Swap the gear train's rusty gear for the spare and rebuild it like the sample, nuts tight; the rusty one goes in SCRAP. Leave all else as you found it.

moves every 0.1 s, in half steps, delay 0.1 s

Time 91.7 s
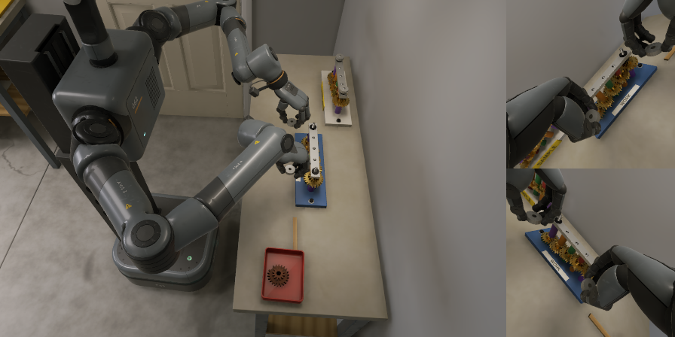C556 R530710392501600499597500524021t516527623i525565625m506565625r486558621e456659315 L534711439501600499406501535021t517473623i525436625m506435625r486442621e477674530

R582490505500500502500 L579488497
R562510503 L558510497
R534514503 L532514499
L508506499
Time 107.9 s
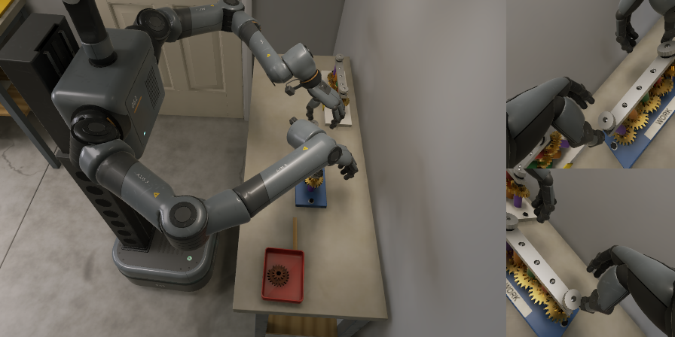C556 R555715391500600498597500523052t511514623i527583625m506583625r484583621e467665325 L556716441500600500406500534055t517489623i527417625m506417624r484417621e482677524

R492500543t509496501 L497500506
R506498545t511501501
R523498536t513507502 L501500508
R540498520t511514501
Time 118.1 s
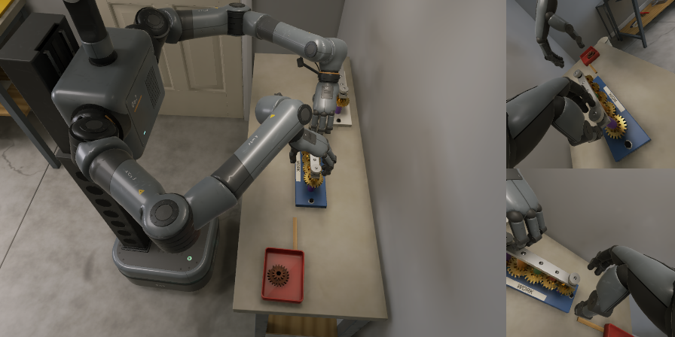C556 R539702389500600499599500485069t517504624i528590625m506590625r484590621e462655320 L551716438501600499511501599039t517481623i526425625m506426624r485426621e487675516

L486500503504500500500
L484498503506484503500
L490498501502450502500
L496500502500422500500
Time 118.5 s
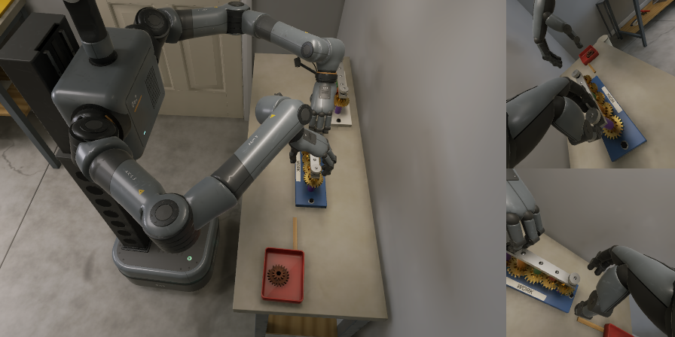C556 R539702389500600499599500485069t517504624i528590625m506590625r484590621e462655320 L549716438500600502501498600039t517481624i526425625m506426624r485426621e485675520

L498500502500414498500
L498500500498412498500
L498500498498412500500
L500500496498428500500
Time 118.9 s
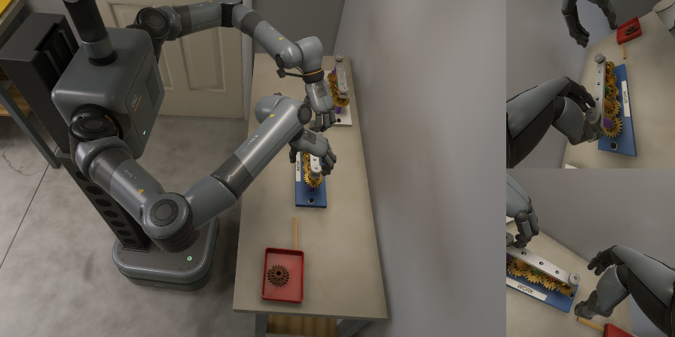C556 R539701389500600499599500485069t517504624i528590625m506590625r484590621e462655320 L549716439500600502440499580039t517481624i526425625m506426624r485426621e479674528

L500500498498462498500
hold
hold
hold
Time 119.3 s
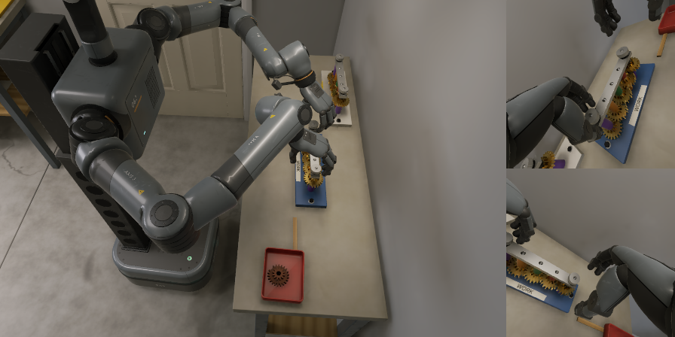C556 R539702389500600499599500485069t517504624i528590625m506590625r484590621e462655320 L549716438501600501422500563039t517481624i526425625m506426624r485426621e479675528

hold
R500500500 L504500498t500498500i500502500m500501500r500502500
L506502499502504502500t500492500i499507500m500507500r501508500
L504502498502516502500t500488500i499511500m500511500r501512500
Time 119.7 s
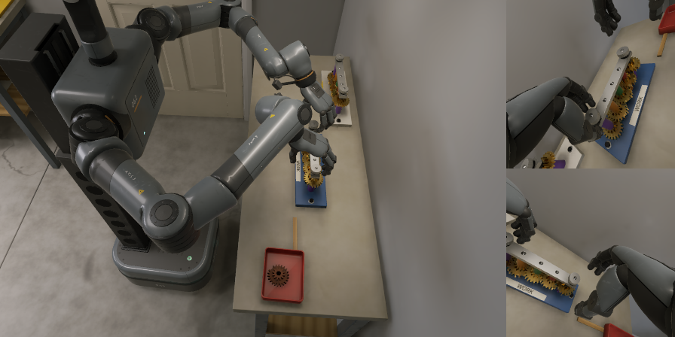C556 R539702389500600499599500485069t517504624i528590625m506590625r484590621e462655321 L549716438500600501423499564035t517479624i526427625m506428624r485428621e479675527

L500500500500528500500t500488500i499511500m500511500r501512500
L500498500498536500500t500498499i500501500m500499500r500503500
L500498500500538500500t501487496i500505498m500499499
L500498500500536500500t502476491i499512495m500502497
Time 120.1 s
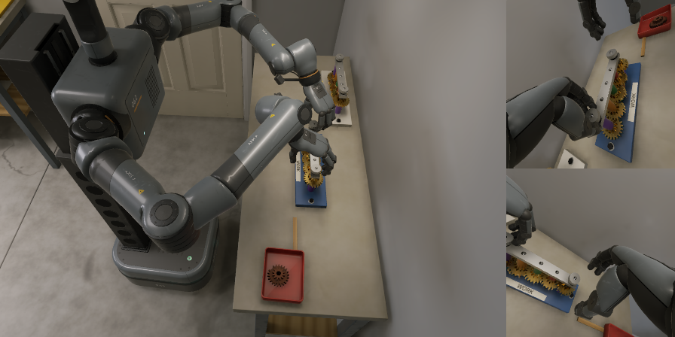C556 R539702389500600499599500485069t517504624i528590625m506590625r484590621e462655321 L549716438500600501441499581024t517473624i525433625m506433624r486437621e480674527

L500498500500536500500t503471489i499516494m500506497
L502498498500536500500
L502496498500536500500t502472489i498519494m500508498r500503500
L502496498500528500500
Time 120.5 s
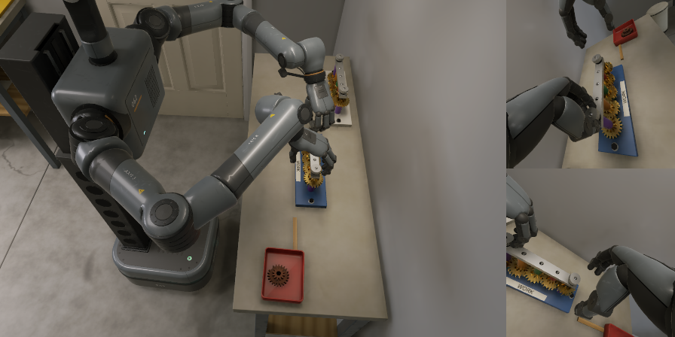C556 R539701389500600499599500485069t517504624i528590625m506590625r484590621e463655321 L549716438500600501465499594020t519470623i525433624m506434623r486436621e481674525

L502498498500518500500e507494493
L500500500500498500500t499472489
hold
hold
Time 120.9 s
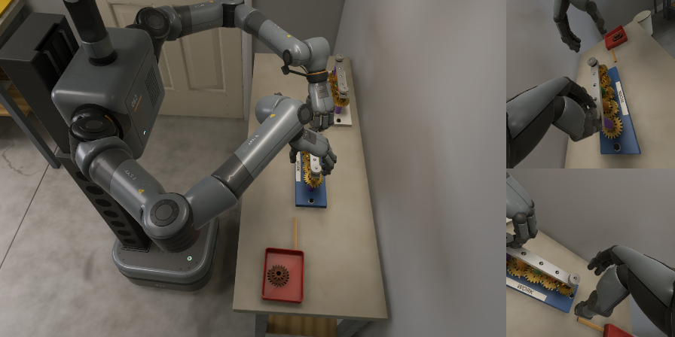C556 R539701389500600499599500485069t517504624i528590625m506590625r484590621e463655321 L549716438500600501468499595020t520470623i525433624m506435624r486438621e482673525

hold
Lt498472489
R498500498e500508500 Lt498477492i499516495m500506498
R483494490500494500500 L500498498t499491498i500506499m500502500
R462488479500486500500 Lt500501500i500499500m500499500
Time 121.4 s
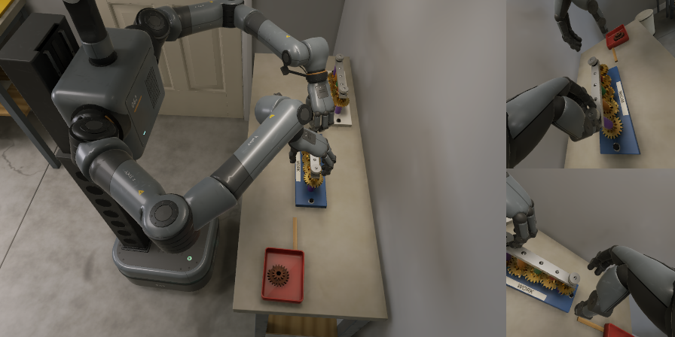C556 R538701388500600499599500487069t517504624i528590625m506590625r484590621e461656319 L549716438500600501468499595021t520471623i525432624m506435624r486438621e482674525

R443482465500478500500 L500496500t500501500i500499500r500498500
R429478458500474500500 Lt500501500i500498500m500498500r500497500
R437480462500476500500 L498496498t500501500i500498500m500498500r500496500
R452486474500482502500 L498496500t500505500i500495500m500495500r499494500
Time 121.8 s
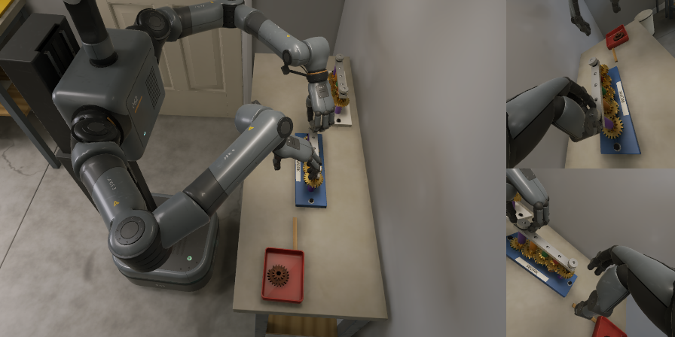C556 R524697380501600499600499504069t517504624i528590625m506590625r484590621e446653309 L549716438500600501468499595026t520474623i526430625m506433624r486436621e482674525

R475492486500490502500 L500496500t498513500i501490500m500489500r499487500
L502496502t498518500i501486500m500484501r498483500
L502480502t498519500i502483500m500482500r498481500
L498460502500498500500i501489500m500487500r499485500
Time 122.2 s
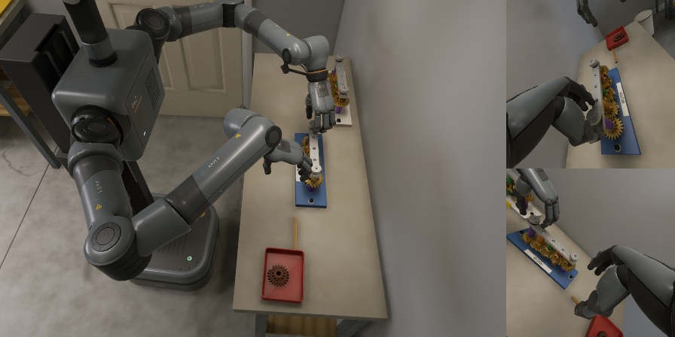C556 R521696379500600499600500508069t517504624i528590625m506590625r484590621e442652307 L549714438500600501468499595057t518490624i527416625m506417625r484419621e482673525

R498500500 L485448509500490500500t499506500
L470446517500482500500
L460460527500474500500
L455476534500470500500
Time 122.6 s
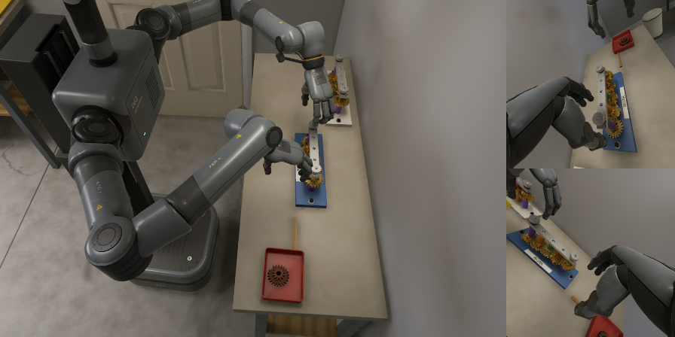C556 R521696379500600499600500508069t517504624i528590625m506590625r484590621e442652307 L544703442500600501456499590070t517497624i527410625m506410624r484410621e478668531

L453484536500468500500
L453486536500468500500
L453486534498466500500
L453486534500468502500
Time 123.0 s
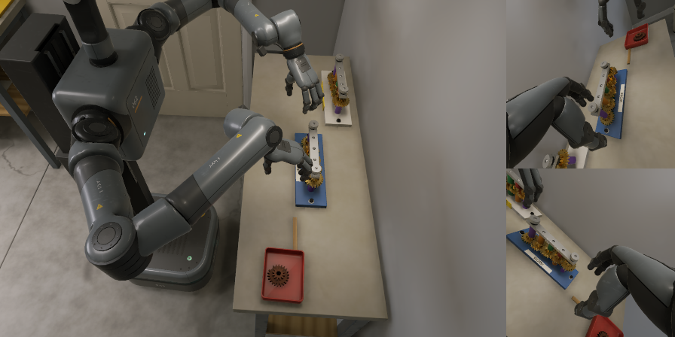C556 R521696379500600499600500508069t517504624i528590625m506590625r484590621e442652307 L534700450501600501435500576070t517496624i527410625m506410624r484410621e466662541

L457486530500472502500
L466490525500476500500
L481494514500486500500
hold
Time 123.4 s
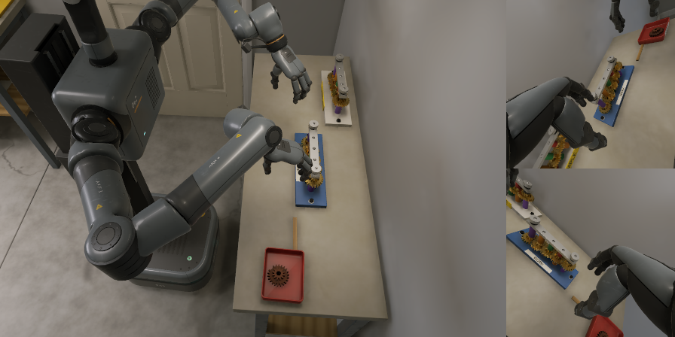C556 R521696379500600499600500508069t517504624i528590625m506590625r484590621e442652307 L526697455501600501423500564070t517496624i527410625m506410624r484410621e457656546

hold
hold
hold
hold
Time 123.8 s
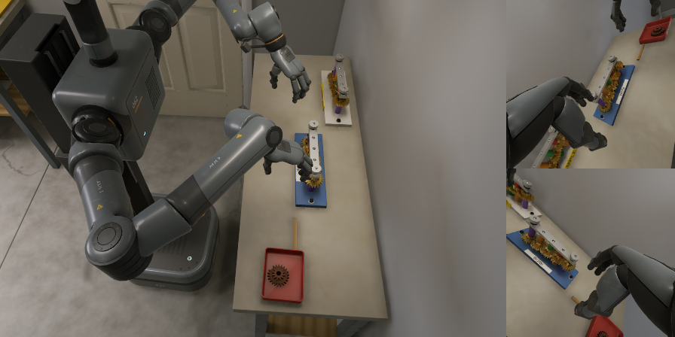C556 R521696379500600499600500508069t517504624i528590625m506590625r484590621e442652307 L527697455500600501423500564070t517496624i527410625m506410624r484410621e457656546

hold
L500498502
hold
hold
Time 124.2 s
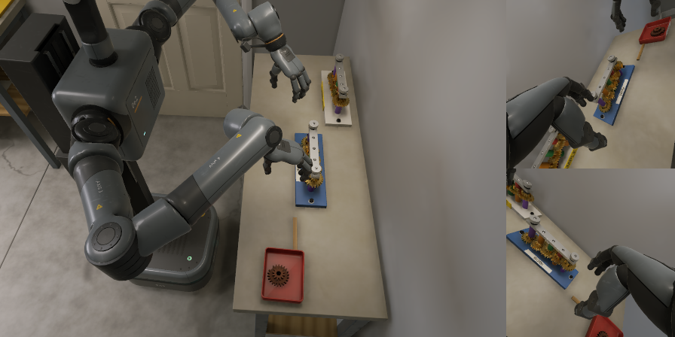C556 R521696379500600499600500508069t517504624i528590625m506590625r484590621e442652307 L527697455501600501423500564070t517496624i527410625m506410624r484410621e457655546

hold
hold
hold
hold
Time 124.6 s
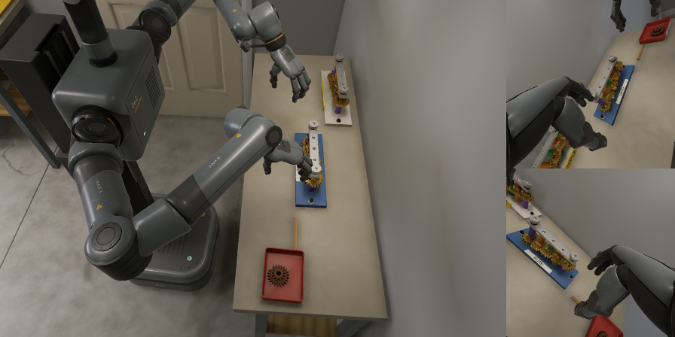C556 R521696379500600499600500508069t517504624i528590625m506590625r484590621e442652307 L526697455500600501423500564070t517496624i527410625m506410624r484410621e457655546

hold
hold
hold
hold
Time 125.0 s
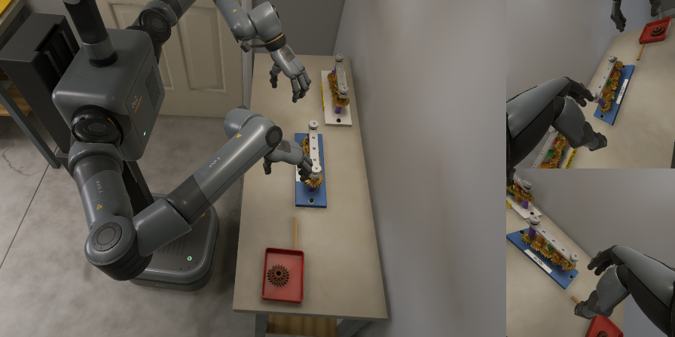C556 R521696379500600499600500508069t517504624i528590625m506590625r484590621e442652307 L526697455500600501423500564070t517496624i527410625m506410624r484410621e457655546

done
